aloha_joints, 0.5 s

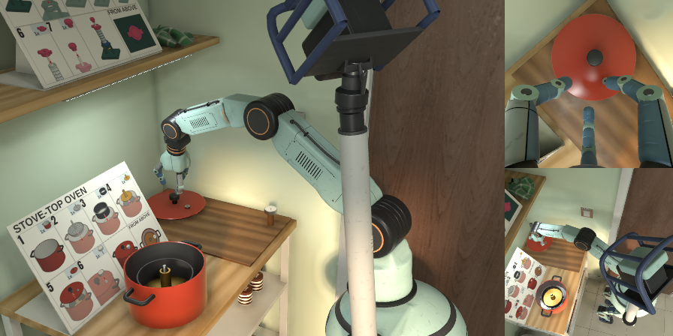R joints 3 43 61 -14 49 155, 703 -87 131, 32 -20 -93, -84 -51 -18, 53, tips 0 -35 147, 30 17 146, -30 17 146. Torso joints 272. Base. Camera -399 1048 900, 52 -75 -42, -82 -57 0
[0.058, 0.759, 1.065, -0.236, 0.848, 2.699, 0.37, 0.000, -0.035, 0.147, 0.030, 0.017, 0.146, -0.030, 0.017, 0.146, 0.272, 0.000, 0.000, 0.000]

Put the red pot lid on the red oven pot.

[0.106, 0.991, 0.708, -0.211, 0.947, 2.665, 0.38, 0.000, -0.035, 0.147, 0.030, 0.017, 0.146, -0.030, 0.017, 0.146, 0.272, 0.000, 0.000, 0.000]
